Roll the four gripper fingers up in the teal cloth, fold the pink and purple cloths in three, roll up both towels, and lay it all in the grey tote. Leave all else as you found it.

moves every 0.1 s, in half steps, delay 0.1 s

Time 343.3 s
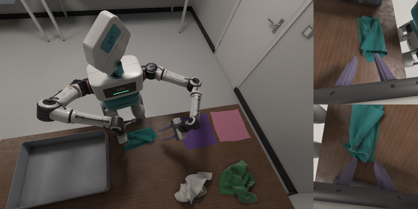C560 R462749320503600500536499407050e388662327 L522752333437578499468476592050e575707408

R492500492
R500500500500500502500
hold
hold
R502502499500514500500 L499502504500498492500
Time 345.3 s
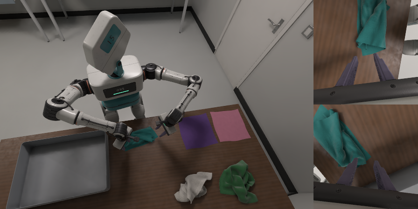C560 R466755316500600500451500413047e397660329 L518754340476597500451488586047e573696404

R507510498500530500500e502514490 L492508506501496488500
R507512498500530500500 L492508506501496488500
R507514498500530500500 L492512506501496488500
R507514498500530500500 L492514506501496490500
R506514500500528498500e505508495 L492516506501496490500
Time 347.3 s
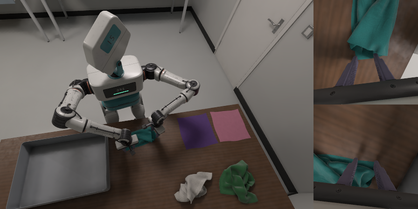C560 R470772314500600500407500462047e403671323 L513772344500600500442500581047e568698395

R500516500 L500516500
R500512500 L500510500
R500508500 L500506500
R500504500500500500497 L500504500
hold
R500504498500500500496 L500504500500498500497
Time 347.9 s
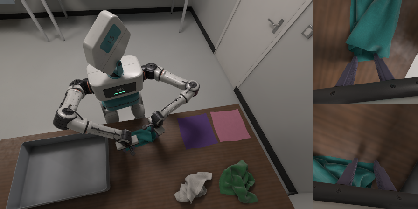C560 R470774314500600500407500462047e403672323 L513774344500600500442500581047e569699395

hold
hold
hold
hold
hold
R498504500500500500494 L500504500500500500494
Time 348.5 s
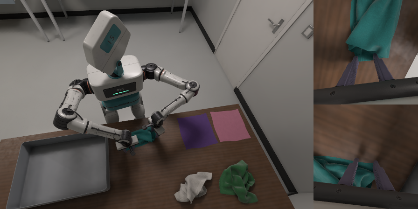C560 R470774314500600500407500462043e403672323 L513774344500600500441500581044e569699395

hold
hold
hold
hold
hold
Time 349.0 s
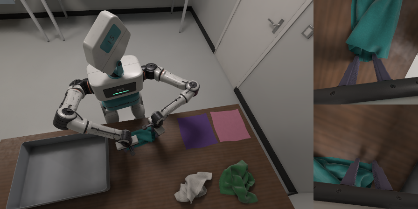C560 R470774314500600500407500462037e403672323 L513774344500600500441500581038e569699395

R500504500500500500492 L502504500500500500492
hold
hold
hold
hold
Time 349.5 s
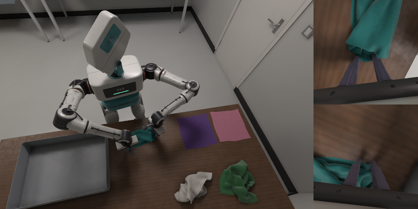C560 R470774314500600500407500463030e403672323 L513774344500600499441500581030e569699395

hold
R500504500500500500491 L502504500502500499490
L502504500502500499490
L500504500500500500503
hold
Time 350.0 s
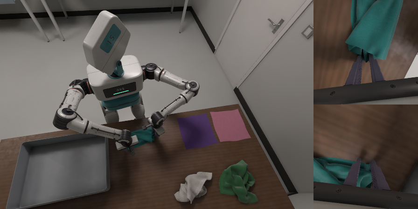C560 R470774314500600500407500463021e403672323 L513774344500600500442500581020e568699394

hold
hold
R498504500502500500492 L502504500500500500490
hold
hold
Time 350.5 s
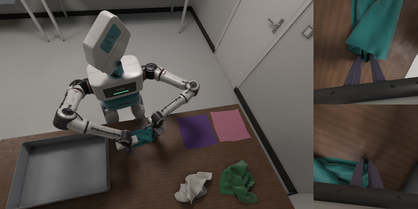C560 R470774314500600501407501463013e403672322 L513774344500600499442500581013e569699395

hold
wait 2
R498504500500500500495 L502504500502500499495
hold
R498504500500500502495 L502504500500500500500
hold
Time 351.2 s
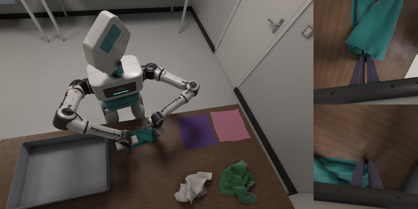C560 R470774314501600501407501463013e403672322 L513774344500600500442500581007e568699395

hold
R498504500500500500500
hold
hold
hold
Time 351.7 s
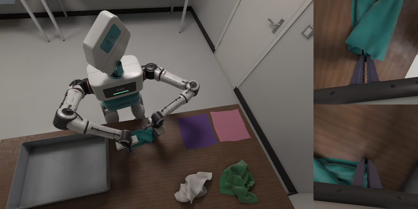C560 R470774314500600500407500463008e403672322 L513774344500600500442500581007e569699395

hold
L502504500500500498495
hold
hold
hold
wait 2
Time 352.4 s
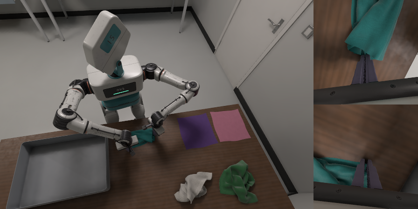C560 R470774314500600500407500463008e403672322 L513774344500600500442500581002e568699395

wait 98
R498500500 L502502500
R498494500 L502494500
R500482498 L500484500
R502472500 L500474500
R500474500 L500474500
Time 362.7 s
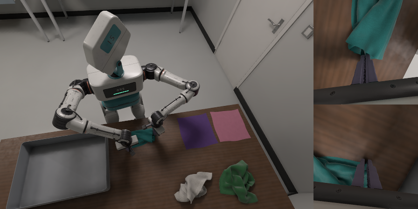C560 R470771314500600500407500463008e402671323 L513771344500600500442500581002e568698395

hold
hold
hold
hold
hold
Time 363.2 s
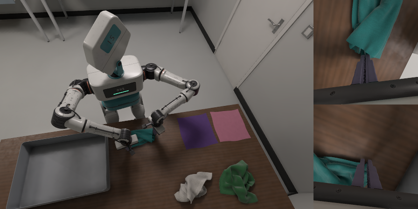C560 R469769314500600500407500463008e402670323 L513769344500600500442500581002e568697395

R528498503500500494500 L518496492
R557494504499500489500e526502504 L538494487501500496500
R567494505497500487500e530502505 L549494487
R567494505498502485500e526504504 L550496488501500494500
R568494507498502483500e522508502 L556496489500500494500
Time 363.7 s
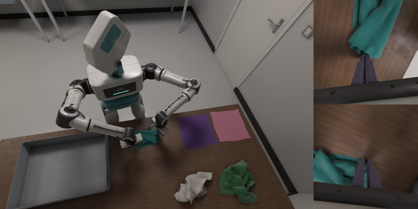C560 R483768315510600499407509463008e408671324 L523768341503600501442501581002e570697398

R573496506499500481500e522510502 L564496493500500494500
R575496505497500479500e522510502 L573496496500502494500
R579496507497500479500e524512502 L579496497498504491500
R579494507498500477500e524512502 L581496498496504491500
R575494506498500477500e522512503 L581496498496504493500
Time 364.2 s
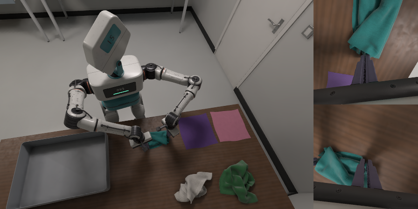C560 R504767317528596497411525463008e415674325 L543767340509600499444506583002e574697406

R569494505497500479500e522512503 L577496499496504493500
R561494503497500481500e519508505 L569496497496504491500
R549492500496500483500 L557494494496504493500
R538490497493500486500 L546492491496504493500
R528484497493500488500 L534484486494502492500
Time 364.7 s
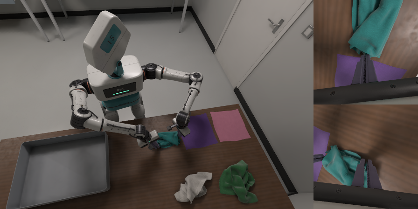C560 R519765318544590494416538462008e420676326 L560766339515599495448512584002e576698413

R520474495492500490500 L527472484493502494500
R515460491492502492500 L523458483491502494500e500482508
R512450493492502492500 L519448482489502493500e499478506
R510444494489502493500 L514442485489502495500e499480510
R506442491487502495500 L510438486489504495500
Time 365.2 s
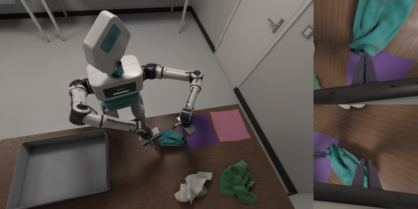C560 R523753316551585486419542459008e419669329 L566754334520597486450522584002e576693415

R503442495486502497500 L505438489487504495500
R501440496486502497500 L502438492484504496500
R499436498484502496500e490454531 L502436492484504496500
R497432497484502496500e489450534 L500432492483504496500
R496430499483500496500e487452536 L498428493481504493500
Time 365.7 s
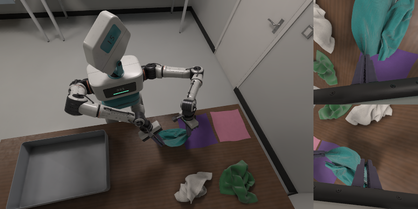C560 R524736315554580473419539455008e416657337 L567736332523593472455536582002e577690420

R494432500483500496500 L498432493481504493500
R496456499488502497500 L497458495486502497500
hold
hold
hold
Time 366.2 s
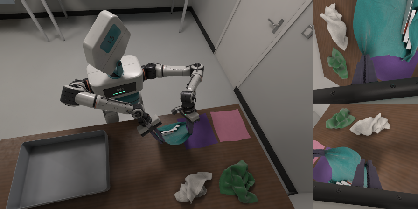C560 R523727315555576466420537452008e414651341 L566727331526589462457545578002e577688423

L500500500
hold
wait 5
R500484492496500501500 L500484492496502499500
R502468484490500499500 L502470482490502499500
R502462482488500499500 L503462480488500499500
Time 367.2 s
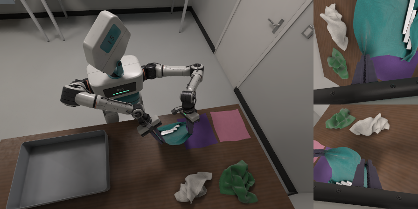C560 R523724313555576464420535451008e414651342 L566725330525588461458547578002e577688422

R501464482488500499500 L503462480486500497500
R499464481488502499500 L501462480486502497500
R498462483488502499500e498484518 L501464482488502499500
R500464485490502499500e498486518 L500462485488502499500
R499464487490502499500e496488516 L499462487488502499500
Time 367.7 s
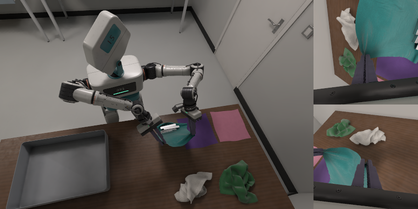C560 R523714309555571456420530448008e413647346 L567715324526583451460556572002e576686422

R496464491490502499500e494486515 L498464491488502499500
R496462493490502499500e494484517 L498464493488502499500
R495462495490502499500e494486517 L495462495488502499500
R495462497490502499500e493486519 L495462495488502499500
R495462497490502499500 L495464497488504497500
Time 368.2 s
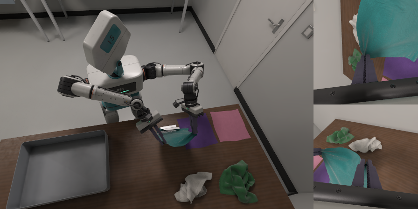C560 R522704307555566448419526447008e412644350 L566704322526577441462564566002e576685424

R495462497490502499500 L495462497488504497500
R492464498490502499500 L493462496490502499500e498490508
R491462496490502499500 L493462496490502499500e497488505
R491462496490502499500 L491462496490504499500e499492506
R491462496492502500500 L491464496490504499500
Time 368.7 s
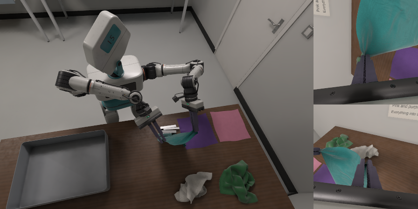C560 R520694306554560441418521446008e410640355 L564694321525570433464571561002e576683426

R490464498491502502500 L490462498490504499500
R490462498491502502500 L490462498488504499500
R490462498492504500500e490500499 L490462498488504499500
R490464498492504500500 L490466498490502498500
R493480496 L493478496496502499500
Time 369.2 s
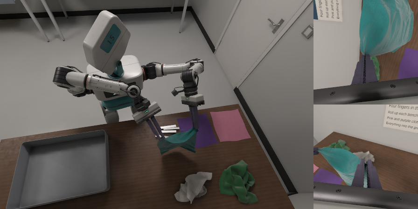C560 R517683305552556435417516447008e407639356 L562684321523562425467577554002e575682427

R498492500498500500500
L500500500
hold
hold
hold
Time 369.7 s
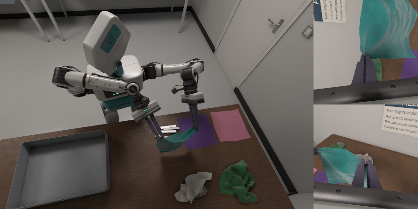C560 R517682305552555434417515447008e407639356 L561682320523562425468578554002e575682426

hold
hold
hold
hold
hold
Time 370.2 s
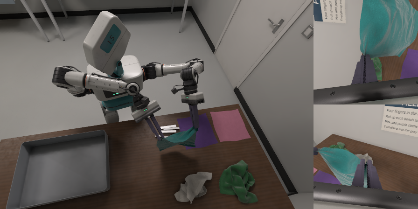C560 R517682305552555434417515447008e407639356 L561682320523562425468578554002e575682426

hold
hold
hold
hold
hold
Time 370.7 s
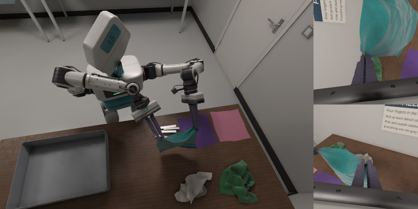C560 R517682305552555434417515447008e407639356 L561682320523562425468578554002e575682426

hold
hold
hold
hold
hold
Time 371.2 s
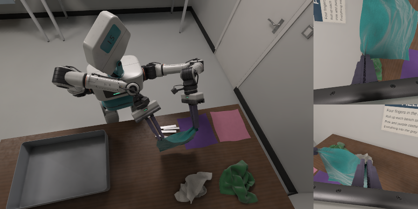C560 R517682305552555434417515447008e407639356 L561682320523562425468578554002e575682426

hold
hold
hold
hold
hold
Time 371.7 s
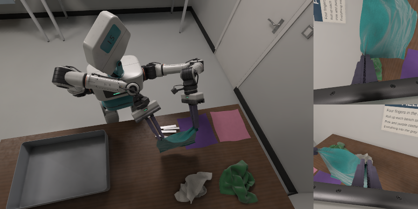C560 R517682305552555434417515447008e407639356 L561682320523562425468578554002e575682426

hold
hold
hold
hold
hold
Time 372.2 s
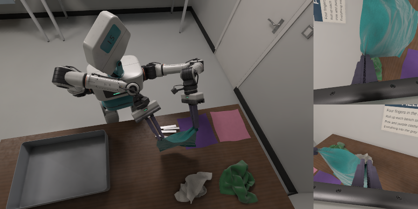C560 R517682305552555434417515447008e407639356 L561682320523562425468578554002e575682426

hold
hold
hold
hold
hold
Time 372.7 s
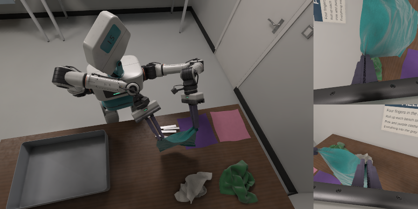C560 R517682305552555434417515447008e407639356 L561682320523562425468578554002e575682426

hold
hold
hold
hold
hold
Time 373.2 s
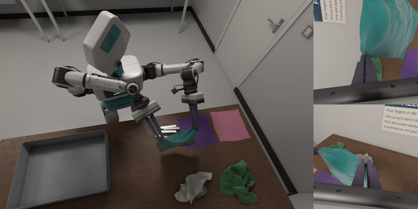C560 R517682305552555434417515447008e407639356 L561682320523562425468578554002e575682426

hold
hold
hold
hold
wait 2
R471494474500504502500 L474502473500504502500
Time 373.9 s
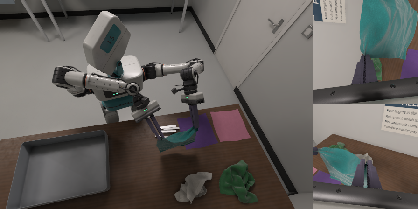C560 R517682305552555434417515447008e407639356 L561682320523562425468578554002e575682426

R442490450499506504500 L448506446499506504500
R430492443499508506500 L436508434499508504500e484480450
R435494448499508506500 L439510439497508503500
R443494455499508506500e463508476 L447510448497508503500
R443498455500508506500e464512472 L447512449497510503500
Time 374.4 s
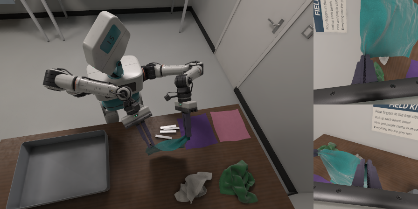C560 R502679293546556430413511452008e396640351 L547684306516562423469577555002e571677413

R444500459500508506500e467508483 L448514452499510504500
R447498466499508506500e469504492 L451514459499508504500
R448500468499508506500e470502497 L452516461498508501500
R448506468499508506500 L452518463498510501500
R450512471500506506500e468514481 L452520463500512502500
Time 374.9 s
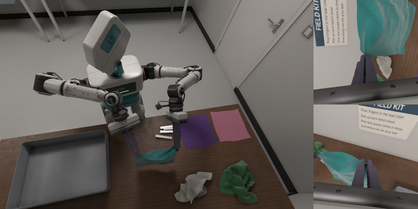C560 R487680282538558427409506458008e387641348 L533688294508561421471577557002e567677403

R449514473501508504500e467518475 L453522465502512500500
R453520476501508504500e473514485 L456526470502510500500
R460522480501506504500e479508493 L461528474500508500500
R470524486503504505500e485506494 L472528481500508500500
R479526493503504503500e489506495 L480532489502508499500
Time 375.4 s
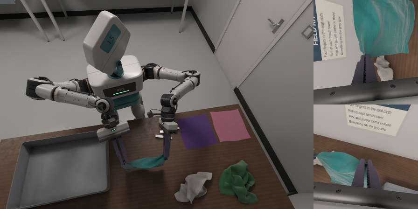C560 R474685276531560426407503463008e380645344 L521695286500562422476576561002e563678395

R486534505505502503500e491506496 L489538503507504498500
R489542518509500504500e493504496 L492540516509504498500
R489552534511498505500e490502498 L492546531512504501500
R490562549513498505500e488504499 L492554541516502502500
R487568561517498506500e488504499 L490558549518502501500
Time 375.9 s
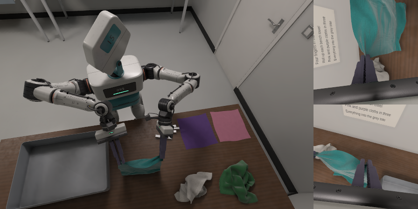C560 R471696281528566431407502464008e378646343 L518706290497568427479571567002e565681396

R485570566519496507500e488504499 L488560555518502501500
R486570564519496507500e491504496 L488558555518502501500
R487568561519498507500e496506493 L489558553520502503500
R488566557519498507500e500506492 L489556551520502503500
R488562555519498507500e500508492 L490554549518502502500
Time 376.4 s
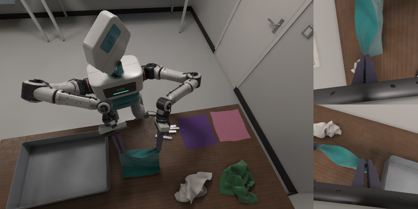C560 R467715298526578443408502462008e376647342 L515722304495580440480558579002e568685400

R488560555519498507500e502508490 L490554549518502501500
R489558553519496507500e505510487 L490556549520502501500
R491558553521498507500e508510485 L490554549520502501500
R489558553521498507500e510512486 L490552549518502501500
R489558553520496509500 L490552549518500501500
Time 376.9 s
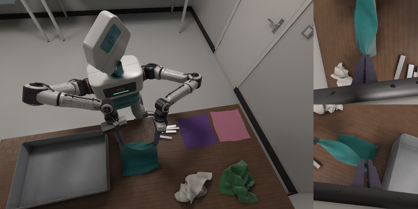C560 R464732313521589459408504460008e378650339 L512737318493589455481543588002e570688401

R489556553518496509500 L490552549520500503500
R489554553519498507500 L490550549520500503500
R490552555519498507500 L490546549518500501500
R488552555519496507500 L490546547518500501500
R489550553519496507500e516512485 L491544545518500501500e500506498
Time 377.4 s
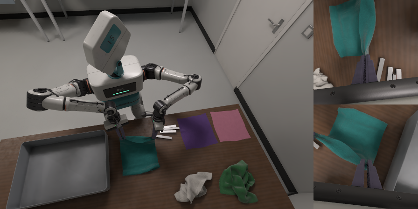C560 R461747327516596476409504458008e382654334 L509751331492595470480528594002e571692401

R489550553517496506500 L491542545520500501500
R488550555515496506500 L491540545518500501500
R489548553517496506500 L491542543518500501500
R489546551517496506500 L491538543518500501500
R489542551519498507500 L491536545520500501500
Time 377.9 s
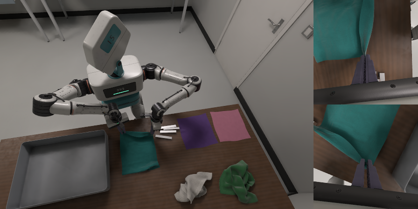C560 R458760342510599492411505456008e387659329 L507763343491599488480510597002e571695399

R489538551519500505500 L491532543521500499500
R490534549521500505500e515524483 L491528543521500499500
R488532548525498508500 L491524543523500500500
R492528548526498511500 L491524543524500502500
R494522542526500511500 L491520537522500502500
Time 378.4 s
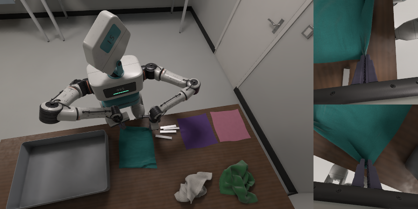C560 R454770356503599512411508456008e392667324 L504771355492599508480491597002e569698396

R496512526515500506500 L497510522515500500500
L498504508e497496495
L500502502e500494500
hold
hold
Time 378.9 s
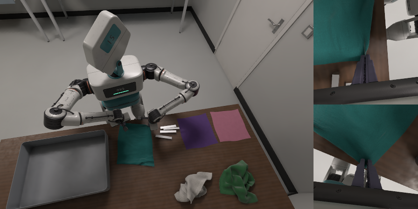C560 R454773360499598521410509456008e393670322 L503773360491598516480482596002e568698394

hold
R500500500500500500503 L500500500498500500510
R500500502500500500513 L500500500498500500518
hold
L500498502
hold
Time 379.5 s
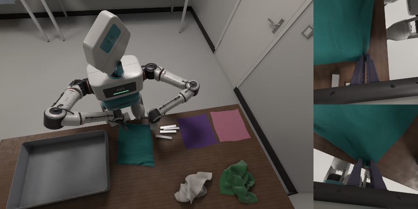C560 R454773361500598521410509457021e393670322 L503773360492598516480483596020e568698395

L500500500
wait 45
R500500502500500500509 L500500500500500500510
R500498502 L500498500
R500494500500500500519 L500494502500500500521
R499478498499498498500 L500480502498500501500
